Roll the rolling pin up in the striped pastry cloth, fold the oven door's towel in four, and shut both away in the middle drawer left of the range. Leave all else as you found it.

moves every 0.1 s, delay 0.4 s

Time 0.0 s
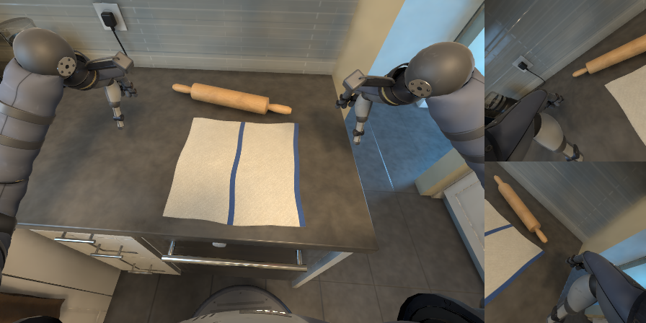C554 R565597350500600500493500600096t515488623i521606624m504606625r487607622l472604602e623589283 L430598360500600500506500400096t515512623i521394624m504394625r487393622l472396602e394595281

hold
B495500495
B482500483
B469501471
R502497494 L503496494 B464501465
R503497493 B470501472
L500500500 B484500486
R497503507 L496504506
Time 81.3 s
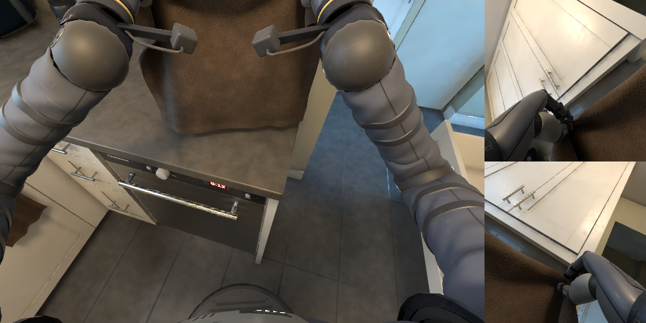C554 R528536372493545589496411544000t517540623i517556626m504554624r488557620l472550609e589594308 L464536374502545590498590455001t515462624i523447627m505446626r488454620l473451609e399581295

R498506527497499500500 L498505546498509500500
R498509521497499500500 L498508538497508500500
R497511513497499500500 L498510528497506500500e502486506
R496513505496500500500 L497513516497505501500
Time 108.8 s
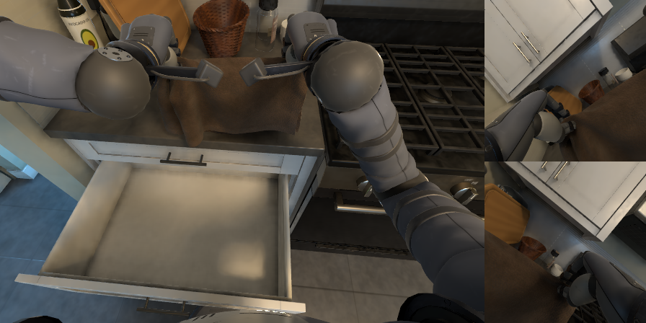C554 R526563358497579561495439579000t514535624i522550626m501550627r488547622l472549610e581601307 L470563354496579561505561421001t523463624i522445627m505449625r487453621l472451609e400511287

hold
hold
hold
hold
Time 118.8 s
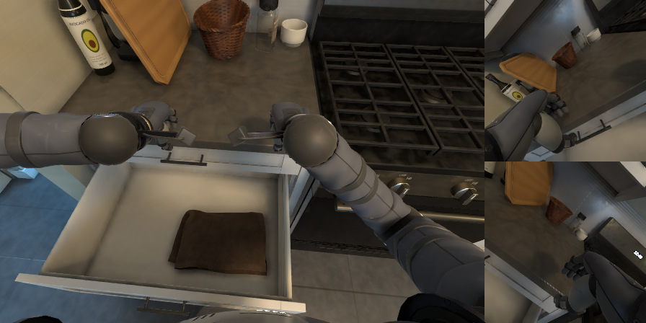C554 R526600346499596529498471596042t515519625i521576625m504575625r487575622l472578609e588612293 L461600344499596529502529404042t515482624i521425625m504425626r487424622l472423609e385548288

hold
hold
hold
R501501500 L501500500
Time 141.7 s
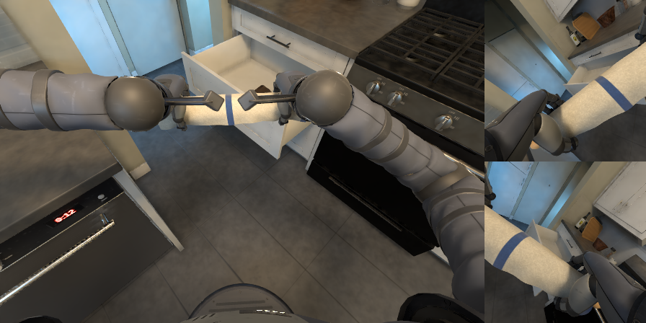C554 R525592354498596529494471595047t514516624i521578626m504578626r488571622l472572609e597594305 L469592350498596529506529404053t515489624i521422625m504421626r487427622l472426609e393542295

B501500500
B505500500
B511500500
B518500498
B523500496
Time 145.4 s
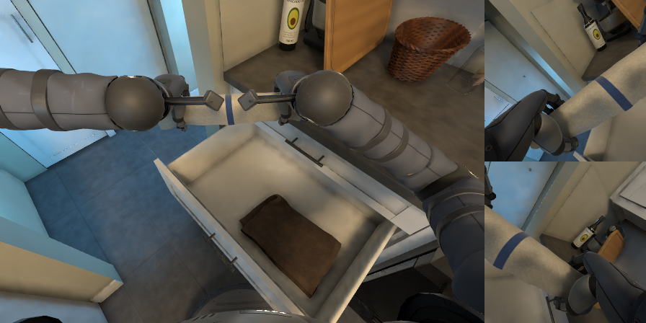C554 R525592354498596529494471595047t514516624i521578626m504578626r488571622l472572609e597594304 L469592350498596529506529404053t515489624i521422625m504421626r487427622l472426609e393542295

B511500500
hold
hold
hold
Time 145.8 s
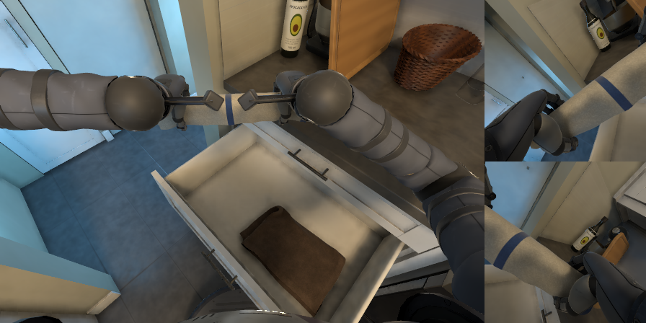C554 R525592354498596529494471595047t514516624i521578626m504578626r488571622l472572609e597594304 L469592350498596529506529404053t515489624i521422625m504421626r487427622l472426609e393542295

hold
hold
hold
hold
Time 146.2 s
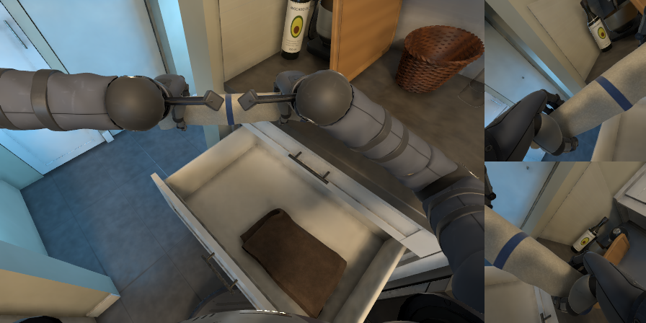C554 R525592354498596529494471595047t514516624i521578626m504578626r488571622l472572609e597594305 L469592350498596529506529404053t515489624i521422625m504421626r487427622l472426609e393542295

hold
hold
B500500496
B500500486
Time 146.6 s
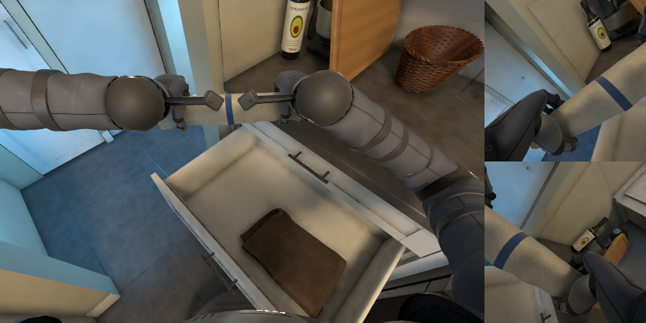C554 R525592354498596529494471595047t514516624i521578626m504578626r488571622l472572609e597594304 L469592350498596529506529404053t515489624i521422625m504421626r487427622l472426609e393542295

B500500473
R502499499 B500500461
L503499499 B500500451
R502499499 B500500442
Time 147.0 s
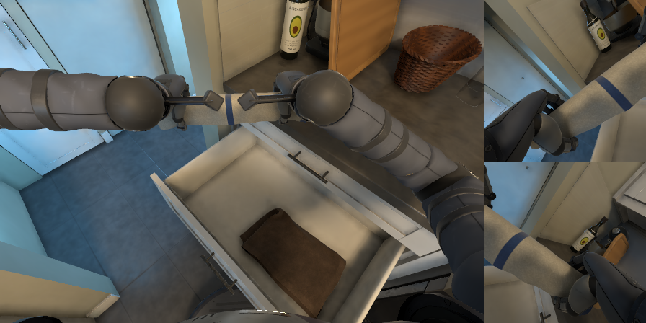C554 R525592354498596529494471595047t514516624i521578626m504578626r488571622l472572609e597594304 L469592350498596529506529404053t515489624i521422625m504421626r487427622l472426609e393542295

B500500435
R501498499 L501498500 B500500429
B500500425
B500500422
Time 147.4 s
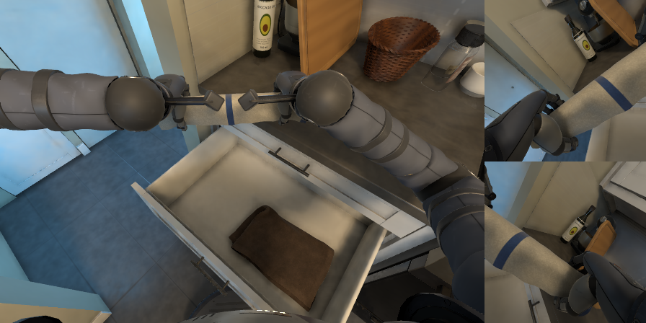C554 R525592354498596529494471595046t514516624i521578626m504578626r488571622l472572609e597594304 L469592350498596529506529404053t515489624i521422625m504421626r487427622l472426609e393542295

B500500422
B500500424
B500500427
Rr500499500 B500500432
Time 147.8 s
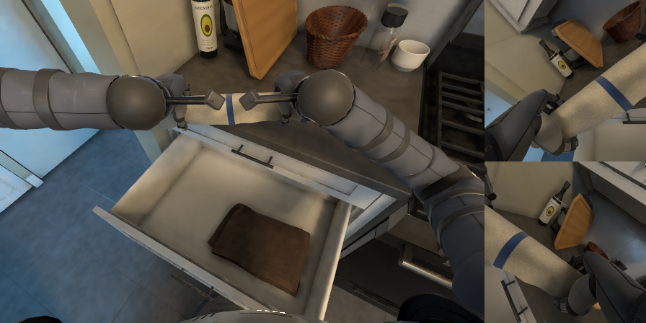C554 R525592354498596529494471595046t515516624i521578626m504578626r487571622l472572609e597594304 L470592350498596529506529404053t515489624i521422625m504421626r487427622l472426609e393542295

B500500439
B500500448
R499499499 L499499498 B500500458
B500500469
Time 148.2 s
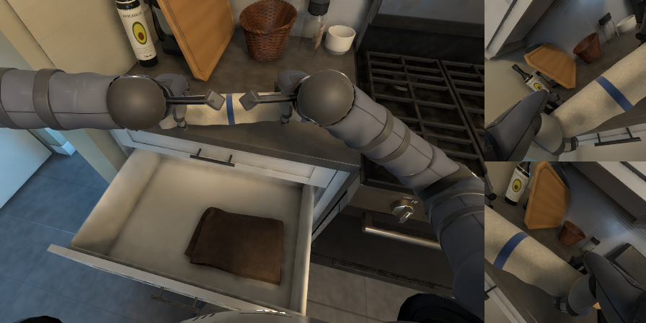C554 R525592354498596529494471595046t515516624i521578626m504578626r487571622l472572609e597594304 L470592350498596529506529404053t515489624i521422625m504421626r487427622l472426609e393542295

R498499499 L498499499 B500500481
hold
L498499499
hold
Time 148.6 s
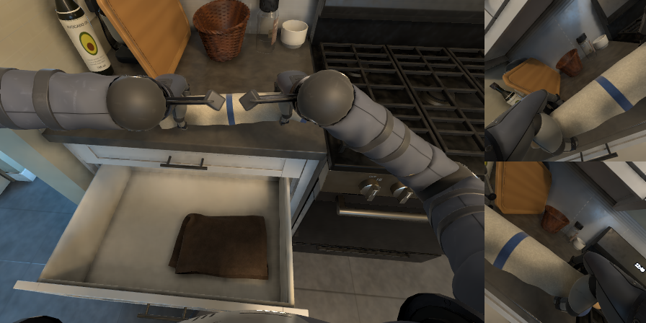C554 R525592354498596529494471595046t514516624i521578626m504578626r487570622l472572609e597594304 L469592350498596529506529404053t515489624i521422625m504421626r487427622l472426609e393542295

hold
R500498500
hold
R500499499
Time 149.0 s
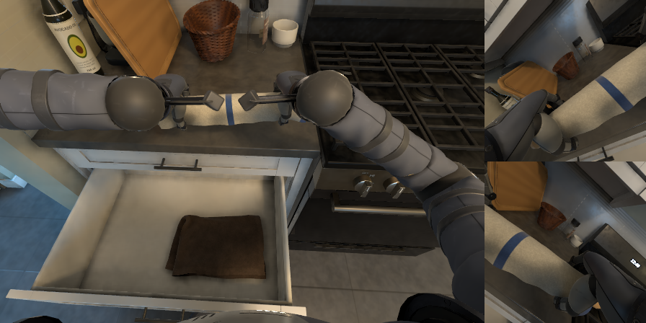C554 R525592354498596529494471595046t514516624i521578626m504578626r487570622l472572609e597594304 L469592350498596529506529404053t515489624i521422625m504421626r487427622l472426609e393542295

hold
hold
hold
R485508485498502500500 L485508489498502500500
R470518471496504500500 L470518478496504500500
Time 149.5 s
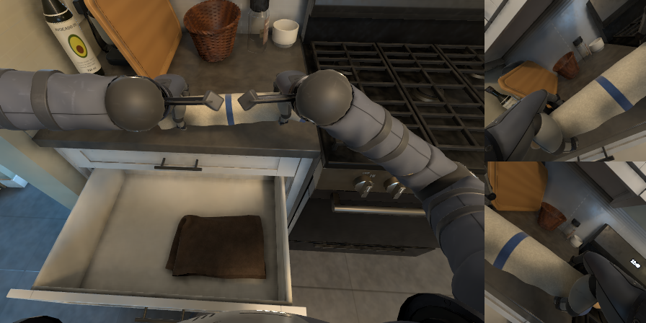C554 R525592354498596529494471595046t514517624i521578626m504578626r487570622l472572609e597594304 L469592350498596529506529404053t515489624i521422625m504421626r487427622l472426609e393542295

R462522466496504500500 L461523475496504500500
R463523469496504500500 L462524477496504500500e470513461
R470528476495504500500e469514500 L469528482495503500500e475511465
R477533481494503500500e479510499 L476533486495503500500e482512471
R482538481494503500500e487512494 L481538486495502500500
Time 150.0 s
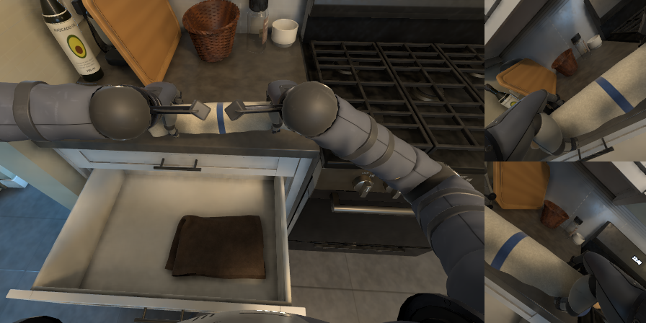C554 R517598346499597526497474597046t514517624i521578626m504578626r487570622l472572609e586599306 L461597344499597525503525403053t515489624i521422625m504421626r487427622l473426609e382546284

R485541479495502500500e492517488 L485541483495501500500
R490543477496501500500e499520483 L490543479495501500500
R496544478496501501500e505520480 L495544479496501500500
R500547485496501501500e509517480 L499547486497500501500
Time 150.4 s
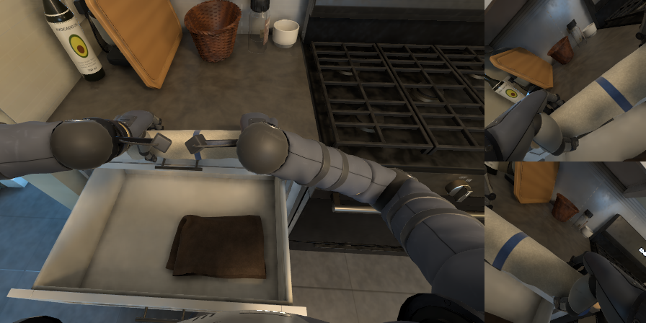C554 R505611336500598519502481598046t515517624i521578626m504578626r487570622l472572609e576605305 L449611337500598519498519402053t515489624i521421625m504421626r487427622l472426609e374552271

R501551494e511514481 L500551494498500501500
R501553501499500500500e511512482 L500553500498500500500
R500553503499500500500e509510484 L500553503
R501553505e506509486 L500553505
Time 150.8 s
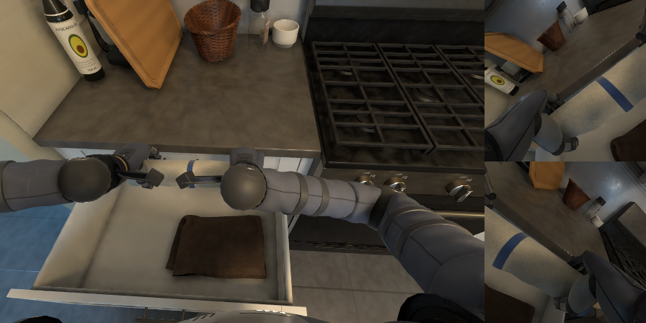C554 R501630326500599512504488599046t515517624i521578626m504578626r487570622l472572609e578613297 L445630328501599513497513401053t515489624i521421625m504421626r487427622l472426609e374559270

R501552508e503508488 L500552507
R501550511e500507490 L501550510
R501547514e497506493 L501547514
R502543518e494504497 L501543518
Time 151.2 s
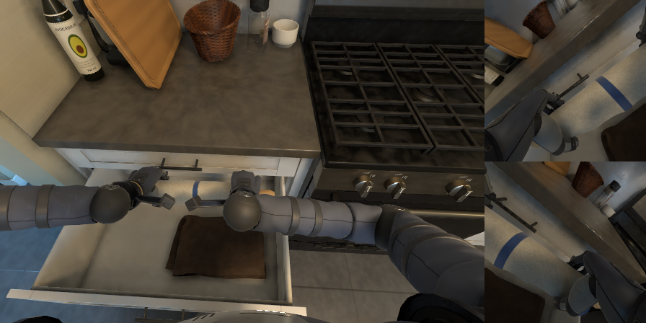C554 R501654326501599510504490599046t515517624i521578626m504578626r487570622l472572609e581617290 L445654328500599510497510401053t515489624i521421625m504421626r487427622l473426609e378570275

R502539522e491503500 L501538521
R502535525e489502502 L501534524
R502531527e486501504 L501531527
R502527529e485499506 L501527529
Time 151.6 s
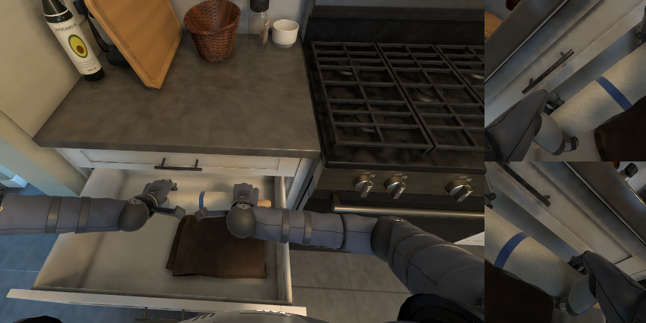C554 R501676331501599510503490599046t515517624i521578626m504578626r487570622l472572609e579620287 L445676333500600510496510401053t515489624i521421625m504421626r487427622l473426609e386582281

R501525529t502522496 L501525528
R501523527 L501524525
R501522523 L501522522
R501521517 L501521516
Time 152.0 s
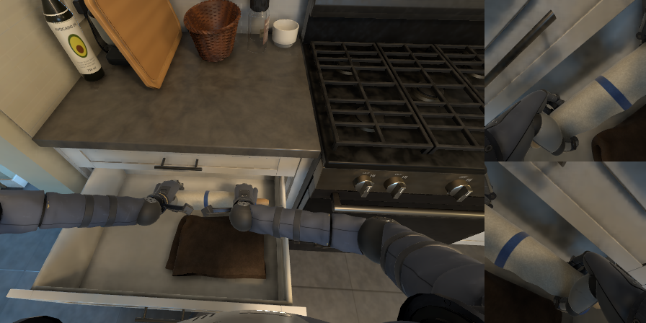C554 R502691342501599510503490599046t515517624i521578626m504578626r487570622l472572609e573621288 L446691344501600510496510401053t515489624i521421625m504421626r487427622l473426609e396590287

R501519511 L500520511
R501517505 L500518505
R501516500 L500516499e512512498
R500514495 L499514495e509510497
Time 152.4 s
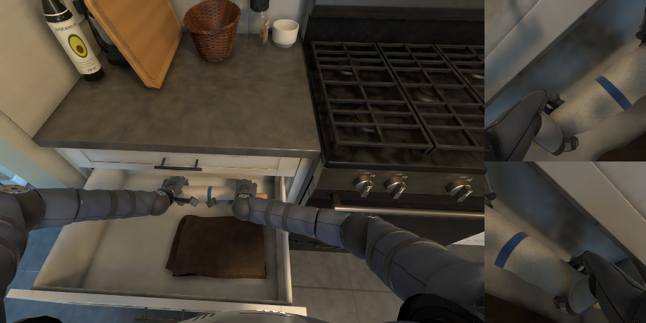C554 R502702352501599510503490599046t515517624i521578626m504578626r487570622l472572609e565621289 L446702354501600510497510401053t515488624i521421625m504421626r487427622l473426609e406598290

R500512493 L499512492e505510495
R500511491 L499510490e502509493
R500510489 L499509489e501508494
R500505492 L499505493
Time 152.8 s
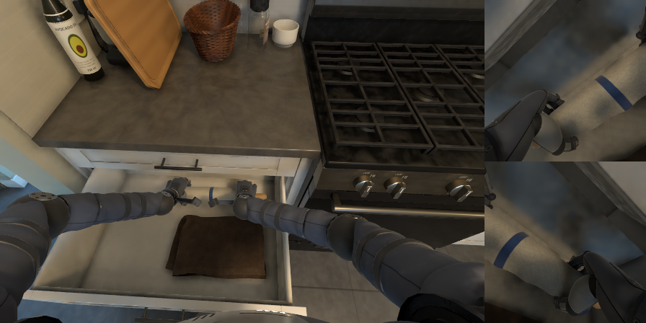C554 R502711354500599510504490599046t515517624i521578626m504578626r487570622l472572609e559622288 L446711356501599510497510401053t515488624i521421625m504421626r487427622l473426609e411604289

hold
hold
hold
hold
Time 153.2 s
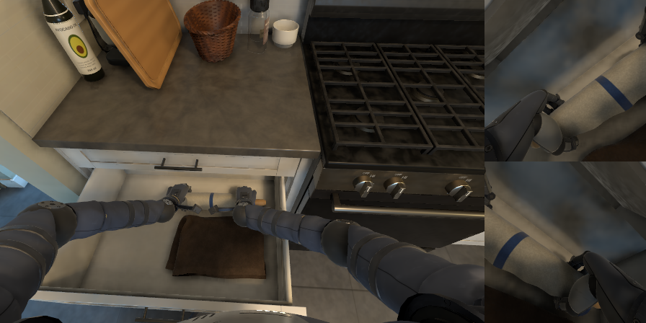C554 R502716350500599510504490599046t514517624i521578626m504578626r487570622l472572609e557623286 L446716352501599510497510401053t515488624i521421625m504421626r487427622l473426609e412607286

hold
R500499500500500500500
Rt502515498i500491499m500496499r500504500l500504501 Lt500496500i500501500m500501500r500497500l500497501
Rt501501500i500502500m500504499r500513501l500509501 Lt500502500i500495500m500495500r500489500l500492501
R500499500t500489501i500511500m500511500r500517500l501515500 Lt500507500i500490500m500490500r500484500l500485499
Rt500487500i500512500m500512500r500513500l500515498 Lt500508500i500490500m500490500l501489499
Rt500488500i500509500r500508499l500509498 Li500494500r500493499
Rt500495500i500503500m500503500 L501501500t500502500m500498500l500497499
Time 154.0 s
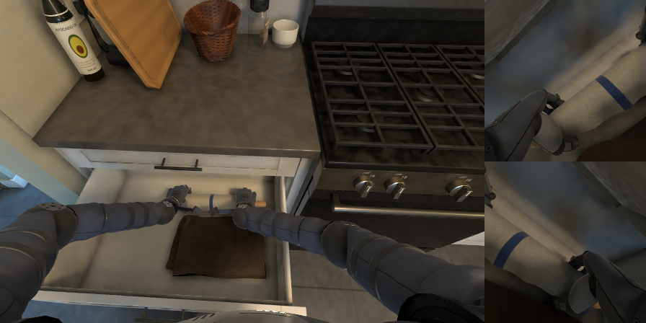C554 R502716350500599510503490599047t515516624i521578626m504578626r487573622l472575610e557623286 L446716352500599510497510401053t515489625i521421625m504420626r487425622l472423610e412607286

Rt500499500
R500499499t500501500m500499500 L501499500
R500488499i500499500 L500487499
R500474499t500502500m500497500r500496500l500497501e522496506 L499474499t500497500i500503500m500503500r500504500l499502500
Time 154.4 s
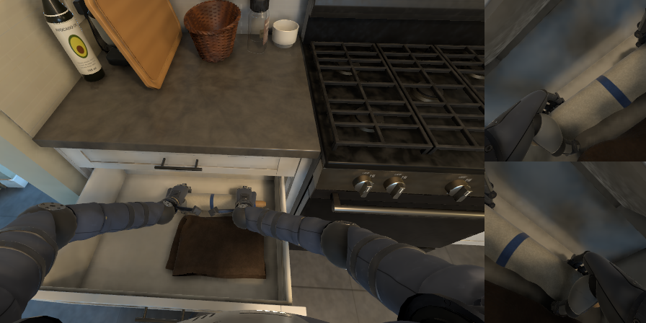C554 R502716350500599510504490599072t515503625i521590626m504590625r487589622l472591608e557623286 L446716352500599510497510401071t515496625i521410626m504410626r487411622l473410609e412607286

R500466494501500500500t500511500i500491500m500489500r500488500l500488501e528496506 L500466494501500500500t500489500i500511500m500512500r500512500l499509500
R500464488t500511500i500490500m500488500r500488500l500488501e528497502 L500464487502500500500t500489500i500511500
R499464482502500500500t500510500i500490500m500488500r500488500l500490499e525498498 L499463482502500500500t500496500i500501500m500501499r500504500l500502499
R499463479503500500500t500510500i500489500m500489500r500495500l500492499 L498462479503500500500i500502500m500503500r500502500
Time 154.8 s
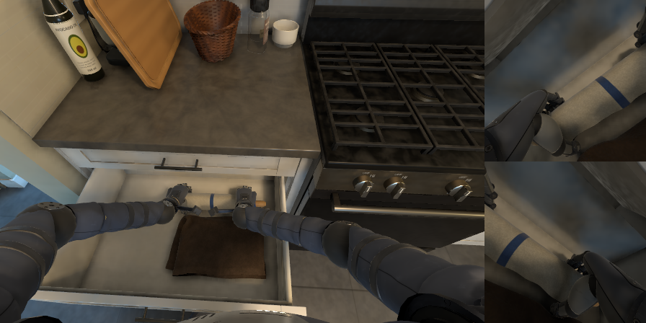C554 R502712350500599510504490599071t515503625i521590626m504590625r487590621l472592608e562623287 L446712352500599511497511401071t515496625i521410626m504410626r487410621l473411609e408603287

R499463476504500500500t500510500i500494500m500494500r500495500l500496500 L496463474504500499500t500501500m500502500l500501500e471479486
R499462474505500499500t500503500i500493500m500496500r500496500l500497500 L493463470504500499500t500496500i500505500m500504500r500506500l500507500
R498463474506500499500t500503500 L490463467505501500500t500494500i500505500m500506500r500506500l500505500
R498464475506500500500t500504499i500495499m500498499e511500495 L488463466506501500500t500488500i500513500m500512500r500511500l500511500
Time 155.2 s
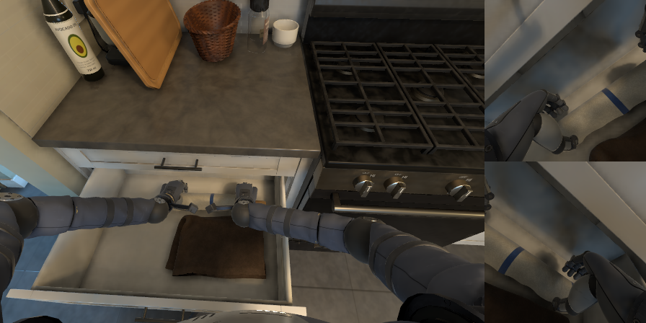C554 R502696344500599513504487599047t515515625i521579626m504576626r487575622l472577609e573622287 L446696346500599513497513401054t515487625i521419626m504419625r487420621l473418609e395593284

R499465477506500500500t500502500i500499500m500500499e509499497 L484465465507500499500t500489500r500505500l500504500
R499466479507500499500e506500497 L481466465508500499500t500496500i500507500r500505500l500504500
R499468482508500499500i500501500m500501500e503501497 L480469464508500500500t500496500l500503500
R500469485508500499500e503500498 L479473462508500500500t500497499i500503499m500502499r500509500l500510500
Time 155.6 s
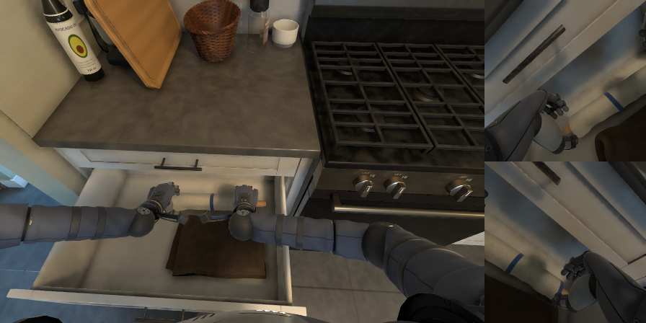C554 R502680334501598521504479598033t515522625i521570626m504570626r487571622l472573609e579622284 L442680333500598521497521402044t515483625i521425626m504425626r487426621l473424609e382585274

R502472488508500499500e503500499 L479478460508500499500t500497500i500504500m500503500r500502500l500502500
R503474490508500500500e503499500 L480482458507500499500t500495500i500505500m500505500r500505500l500506500
R505476493507500500500 L480487456507501500500i500505500m500505500r500505500l500506500
R506478497507500499500 L480491454507501500500t499495500i500506500m500505500
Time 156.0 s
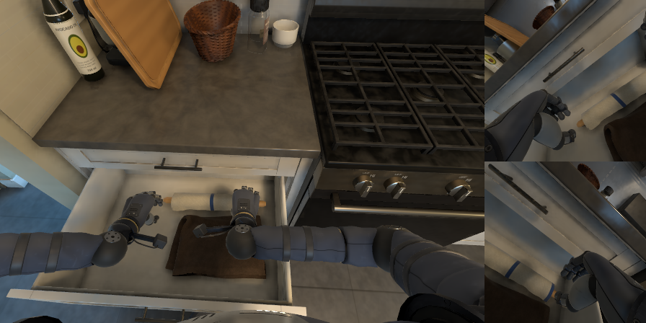C554 R501665326501595532503468595031t515523625i521570626m504570625r487571622l472573609e582622283 L435665318501595532497532405026t515475625i521434626m504434626r487433622l473431610e372576257

R507480500507500499500 L481495451506500499500t499495500i500506500m500505500r500505500l500506499
R507481501507500500500 L482498450506500499500t500495500i500506500m500505500r500505500l500506500
R507483501507500500500 L483500450506501500500t500495500i500506500m500505500r500505500l500506500
R507485501506500499500 L483502451506501500500t500494500i500505500m500505500r500505500
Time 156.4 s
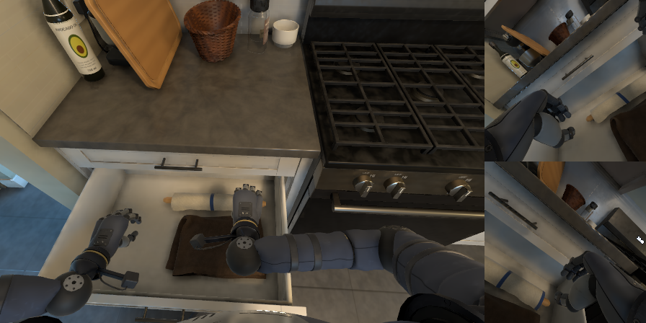C554 R503653322501591542503458591032t515523625i521570625m504570625r487571622l472573609e583621283 L426657300501591542497542409015t516470625i521440625m504439625r487440622l473439610e367569241

R506487501505500500500 L485505454505500500500t500494500m500505500
R505489501505500500500 L488509457504500500500t500494500e502512494
R504492501e504502495 L491513463503500500500t500495498i499503498m500502499e503517495
R503494501502500500500e503504492 L494517467t500495498i499503499m500502499
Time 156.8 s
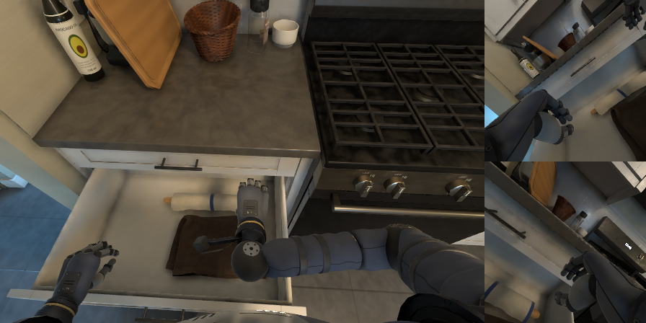C554 R506645323502586552503448586032t515523625i521570625m504570625r487571622l472573609e586620284 L419656279502586551497551414002t515464625i521447626m504445626r487447622l473446610e366565234

R502496500 L496521474501500500500
R501498500501500500500 L498524479t501495499e507525497
L499528488t501496499
L500529495
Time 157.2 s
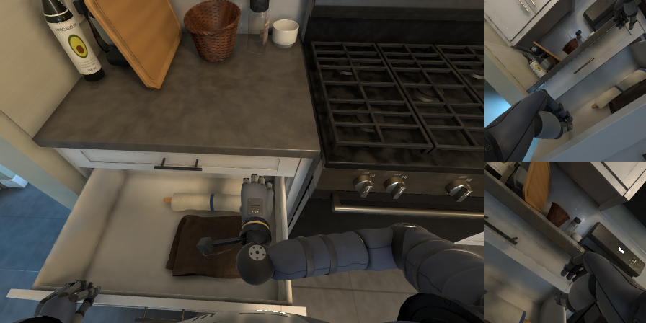C554 R508641324502583556503444583032t515523625i521570625m504570625r487571622l472573609e588620282 L414660262502583556497556417000t515459625i521449626m504450625r487449622l473447609e368572232

L500519499t501497499
L500507500
hold
hold
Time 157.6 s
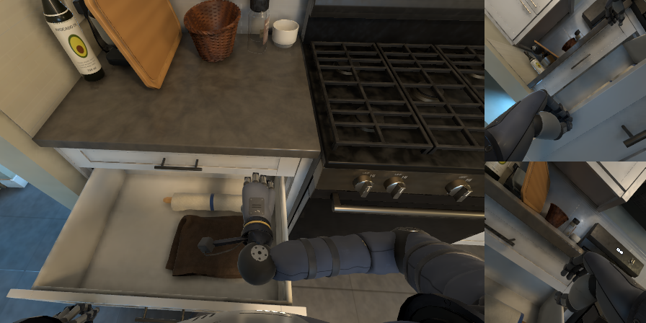C554 R509640324502582557503443582032t515523625i521570625m504570625r487571622l472573609e588620282 L413671254502583556497556417000t514459624i521448626m504450625r487449622l473447609e371584232

hold
hold
L499500500
L499500501
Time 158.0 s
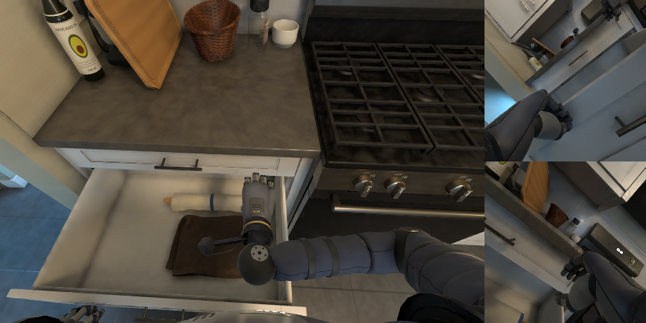C554 R509640324502582557503443582032t515523625i521570625m504570625r487571622l472573609e588620282 L413674254502583556497556417000t515459624i521449626m504450625r487449622l473447609e372585232

hold
hold
hold
hold
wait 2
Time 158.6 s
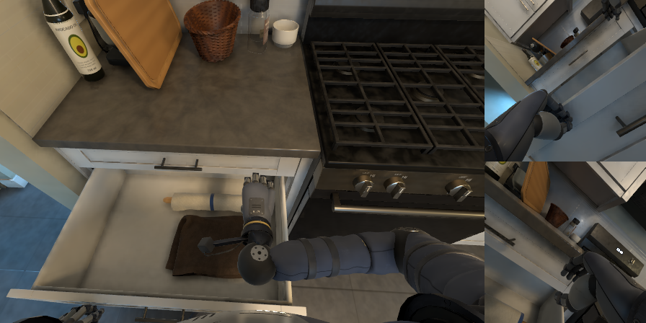C554 R509640324502582557503443582032t515523625i521570625m504570625r487571622l472573609e588620282 L413674254502583556497556417000t515459624i521449626m504450625r487449622l473447609e372585232

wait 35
L500501506
L500502513501500500500
L501501518i500503499
L501501523502500500500m500498501
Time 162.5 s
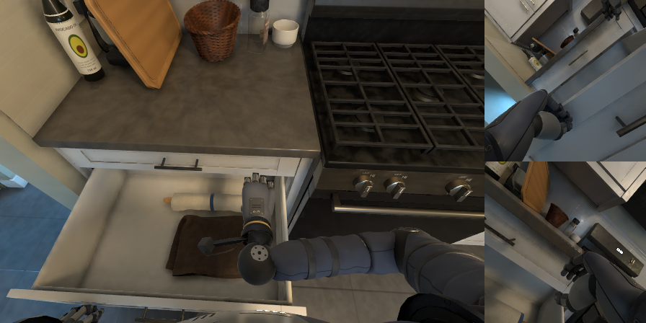C554 R509640324502582557503443582032t515523625i521570625m504570625r487571622l472573609e588620282 L413674254502583556497556417000t515459624i521449626m504450625r487449622l473447609e372585232

L501502527
L501502528501500500500
R500500501 L502501531502500500500
L502501534502500500500
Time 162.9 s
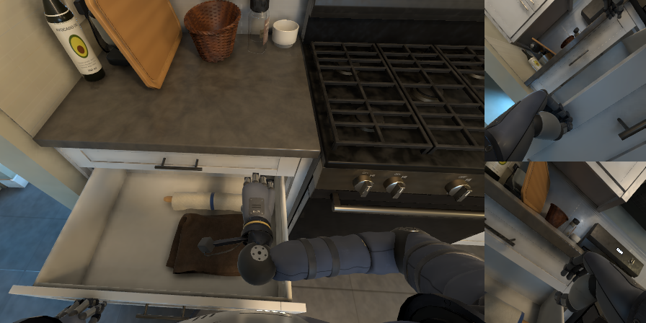C554 R509640324502582557503443582032t515523625i521570625m504570625r487571622l472573609e588620283 L413675261502582558497558418000t515460625i521449626m504453624r487449622l473447609e372585234

L502500538502500499500
L502500541502500499500
L502500543502500500500e501501514
L502500545502500500500
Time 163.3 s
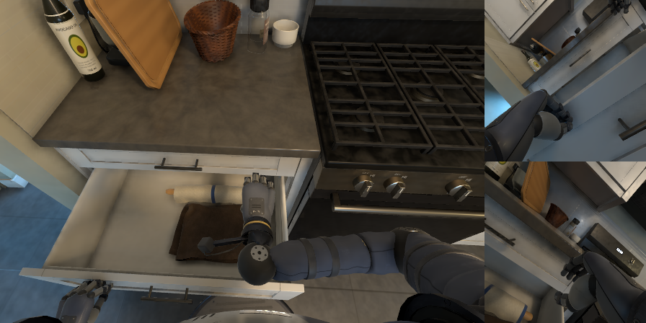C554 R509640324502582557503443582032t515523625i521570625m504570625r487571622l472573609e588620282 L413675273502580560497560420000t515460625i521449626m504453624r487449622l473447609e372584236

L502500547503500500500
L502500548503500500500
L502500548502500500500
L502500547502500500500
